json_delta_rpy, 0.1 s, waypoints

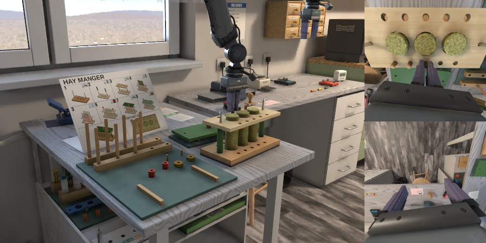R 254 -299 1152, 0 0 -100, 0 100 0, 94. L 256 282 910, 0 0 -100, 23 97 0, 11. Base. Camera -493 1309 1253, 67 -68 -30, -71 -71 0

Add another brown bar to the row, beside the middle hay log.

{"right": {"position": {"x": 0.0, "y": 0.3, "z": -0.2}}, "left": {"position": {"x": -0.1, "y": 0.2, "z": -7.9}, "rotation": {"roll": -0.2, "pitch": 0.1, "yaw": 0.0}, "grip": 0.00}, "base": {"forward": -0.5, "left": 0.1, "turn_left": 0.0}}
